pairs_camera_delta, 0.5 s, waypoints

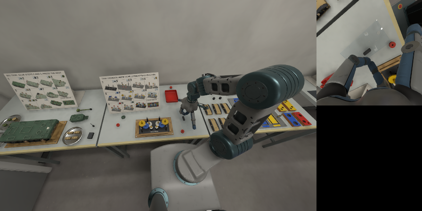R 197 57 758, 0 58 82, -95 24 -17, 0, tips 0 -8 157, 120 0 142, 0 7 157, -119 0 143. Base. Camera 755, 0 -58 -82

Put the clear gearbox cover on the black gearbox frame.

position x=+4 y=+18 z=+38 rotation rx=-0.1 ry=+3.1 rz=+4.4 grip=+23 thumb thumb_x=+0 thumb_y=-14 thumb_z=+0 index index_x=+3 index_y=+0 index_z=-3 middle middle_x=+0 middle_y=+14 middle_z=+0 ring ring_x=-5 ring_y=+0 ring_z=-5 | base forward=+0 left=+0 turn_left=+0.0
